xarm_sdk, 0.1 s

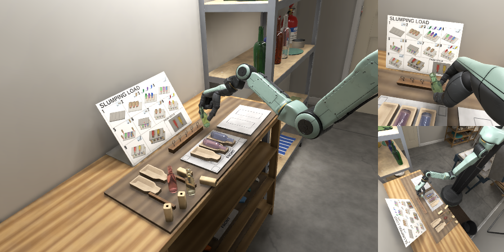R 740 -165 115, 16 47 -87, 96 -28 3, 13, tips 20 33 149, 21 77 150, 8 53 76, -14 50 69. Base. Camera 219 786 697, 47 -73 -50, -86 -49 -10
arm.set_servo_cartesian([739.7, -165.0, 115.2, 178.3, -29.6, 74.3])
arm.set_gripper_position(95)
arm.move_thumb(19.8, 33.0, 148.5)
arm.move_index(20.8, 76.6, 150.2)
arm.move_middle(8.1, 53.5, 76.4)
arm.move_ring(-13.6, 50.3, 68.8)
base.move(0.0, 0.0, 0.0)

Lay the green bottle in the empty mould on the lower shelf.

arm.set_servo_cartesian([730.1, -144.0, 122.0, 179.0, -20.8, 86.5])
arm.set_gripper_position(0)
arm.move_thumb(20.9, 46.4, 145.1)
arm.move_index(22.7, 63.2, 146.7)
arm.move_middle(8.1, 53.6, 76.0)
arm.move_ring(-13.6, 52.3, 66.8)
